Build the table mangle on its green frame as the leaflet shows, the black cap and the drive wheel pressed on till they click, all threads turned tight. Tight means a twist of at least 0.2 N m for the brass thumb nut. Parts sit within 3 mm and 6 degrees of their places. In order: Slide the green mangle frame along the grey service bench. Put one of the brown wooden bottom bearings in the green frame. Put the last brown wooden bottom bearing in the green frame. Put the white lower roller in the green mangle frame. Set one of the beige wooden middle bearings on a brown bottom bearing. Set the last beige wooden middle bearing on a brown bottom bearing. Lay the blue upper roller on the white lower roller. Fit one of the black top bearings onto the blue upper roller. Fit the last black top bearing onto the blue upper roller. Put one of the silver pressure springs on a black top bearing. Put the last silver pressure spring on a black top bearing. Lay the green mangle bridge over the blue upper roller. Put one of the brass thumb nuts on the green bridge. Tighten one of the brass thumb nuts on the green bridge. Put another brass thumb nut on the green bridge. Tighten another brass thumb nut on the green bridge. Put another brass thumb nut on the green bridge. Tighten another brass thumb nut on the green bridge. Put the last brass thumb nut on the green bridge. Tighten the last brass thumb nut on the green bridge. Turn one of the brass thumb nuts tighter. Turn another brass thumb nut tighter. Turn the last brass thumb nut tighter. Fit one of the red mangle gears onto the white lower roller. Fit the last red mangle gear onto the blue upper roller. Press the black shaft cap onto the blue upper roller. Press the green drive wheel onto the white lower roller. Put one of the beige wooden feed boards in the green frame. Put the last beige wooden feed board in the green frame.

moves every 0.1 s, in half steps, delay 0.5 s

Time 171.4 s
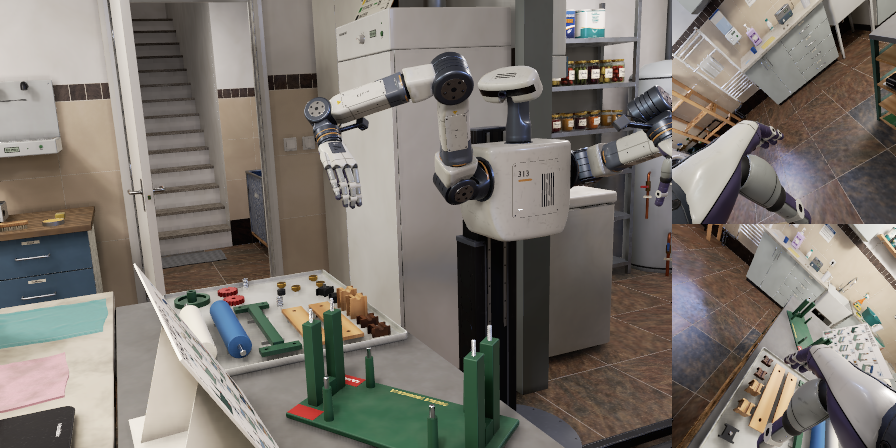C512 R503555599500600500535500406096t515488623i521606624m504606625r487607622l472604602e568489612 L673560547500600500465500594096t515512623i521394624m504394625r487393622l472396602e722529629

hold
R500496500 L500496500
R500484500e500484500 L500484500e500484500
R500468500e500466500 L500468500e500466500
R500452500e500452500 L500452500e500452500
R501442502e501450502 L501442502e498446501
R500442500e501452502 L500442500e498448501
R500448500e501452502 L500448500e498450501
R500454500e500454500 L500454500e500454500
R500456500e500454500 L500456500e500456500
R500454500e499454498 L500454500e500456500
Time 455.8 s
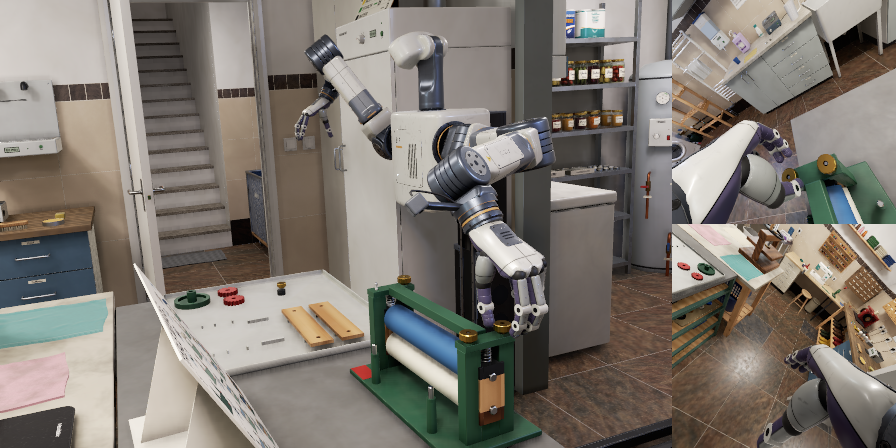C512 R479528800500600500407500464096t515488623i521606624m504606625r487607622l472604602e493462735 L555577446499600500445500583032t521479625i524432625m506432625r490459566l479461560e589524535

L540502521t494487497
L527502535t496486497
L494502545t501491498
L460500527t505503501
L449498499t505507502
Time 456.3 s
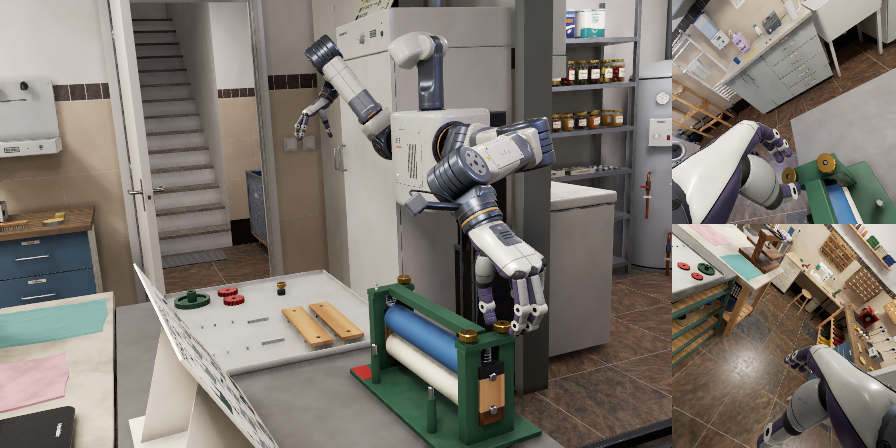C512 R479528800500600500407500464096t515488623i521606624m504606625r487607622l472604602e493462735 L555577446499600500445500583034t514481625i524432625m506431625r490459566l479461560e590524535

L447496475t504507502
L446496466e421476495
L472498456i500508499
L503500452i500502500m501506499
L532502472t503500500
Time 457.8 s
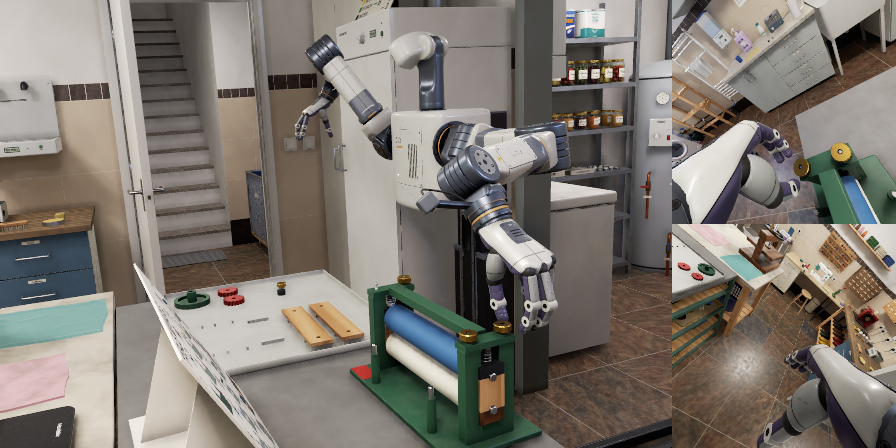C512 R480528800500600500407500464096t515488623i521606624m504606625r487607622l472604602e493462735 L559577451500600500444500583029t515476624i524432625m506432625r490459566l479461560e597526536

L503500452
L537502472i500501500m500503499
L548502503i500499500
L553502525
L549500534t497499500
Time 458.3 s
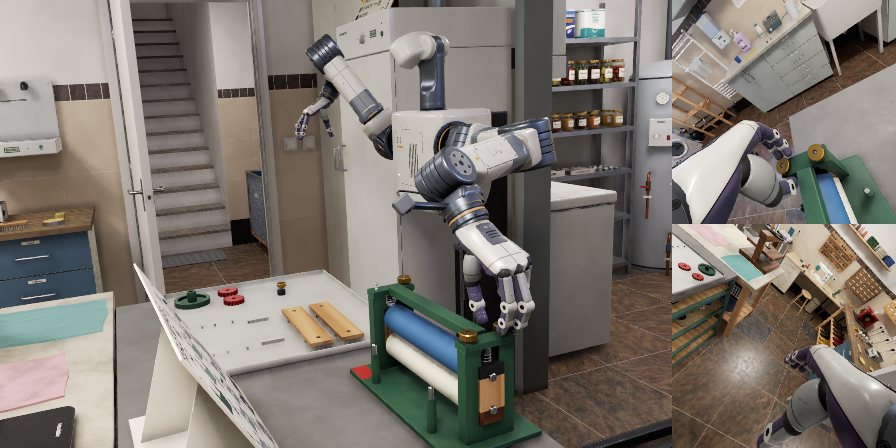C512 R480528800500600500407500464096t515488623i521606624m504606625r487607622l472604602e493462735 L551577449500600500444500583030t514474624i524431626m506427626r490459566l479461560e589524535

L529502543t492496499
L495502547t492492499
L462500526t498497499
L451500496t501500500
L447498475i500501500
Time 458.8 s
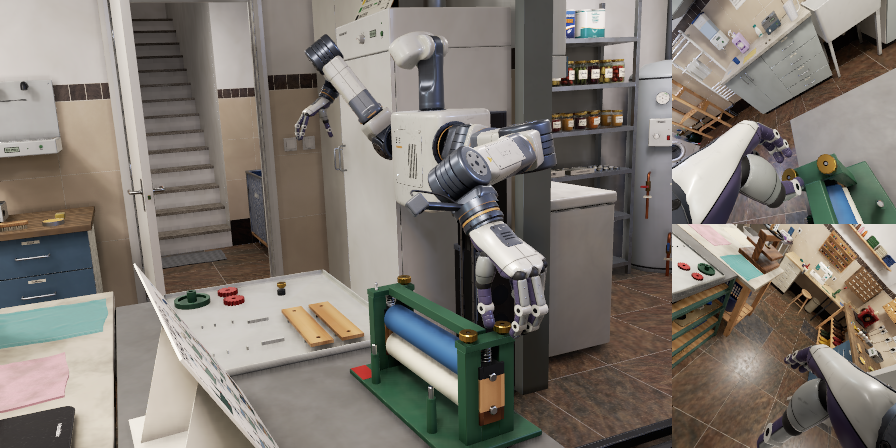C512 R479528800500600500407500464096t515488623i521606624m504606625r487607622l472604602e493462735 L556577446499600500445500583034t522480625i524432625m506432625r490459566l479461560e590525535

L444496467
L472498459i500507499m500501500
L503502452i500502500m501506499e444492500
L535504473
L549502502i500499500m500501500
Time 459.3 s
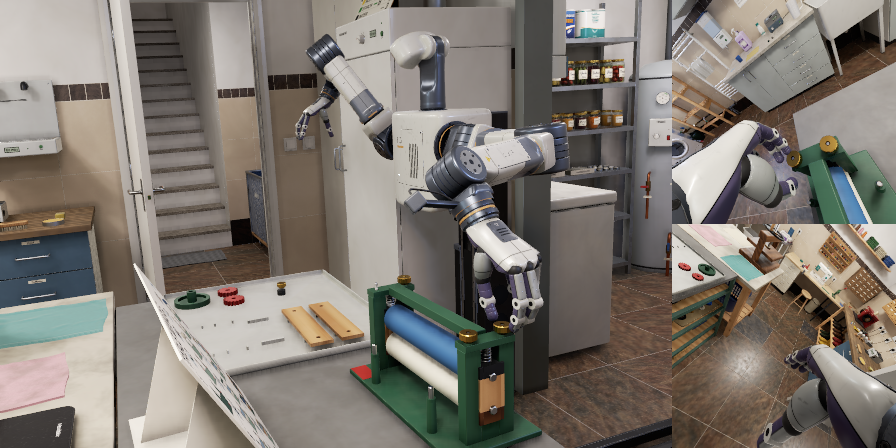C512 R480528800500600500407500464096t515488623i521606624m504606625r487607622l472604602e493462735 L554577451500600500444500583030t514474624i524426626m506432625r490459566l479461560e597526536

L552502523
L552500530m500499500
L541502523t491497500
Lt490494500
Lt495494499
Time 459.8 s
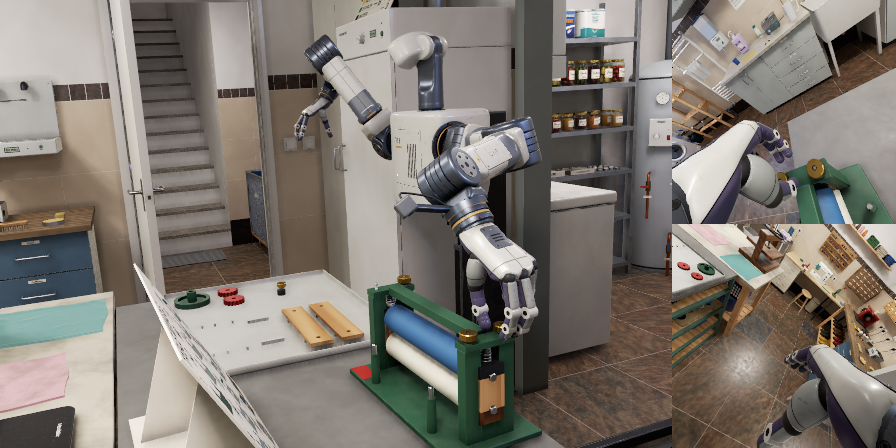C512 R479528800500600500407500464096t515488623i521606624m504606625r487607622l472604602e493462735 L552577444500600500445500583028t515475624i524432625m507432625r490459566l479461560e583524535

L499502498t499499500
hold
L493498511t501501500
L479498533
L467498535
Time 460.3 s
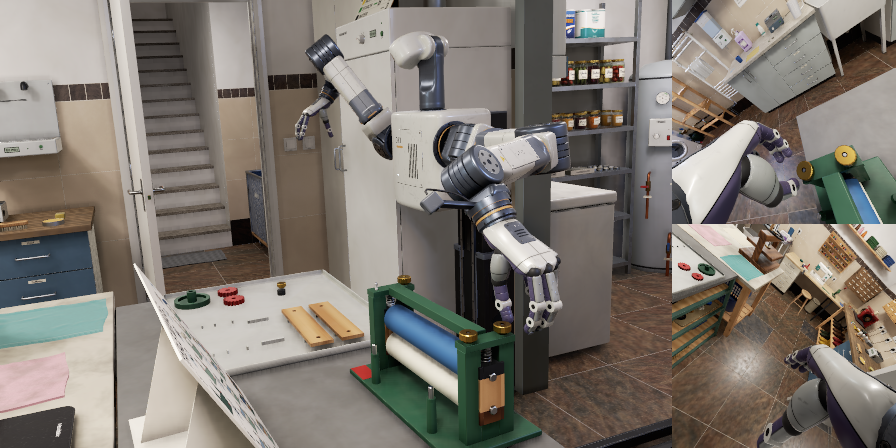C512 R480528800500600500407500464096t515488623i521606624m504606625r487607622l472604602e493462735 L561577449500600500444500583028t515475625i524432625m507432625r490459566l479461560e597526536

L459500512
L452500484
L444496470i500503500
L455496461i500506499
L485498453i500505499m500504499
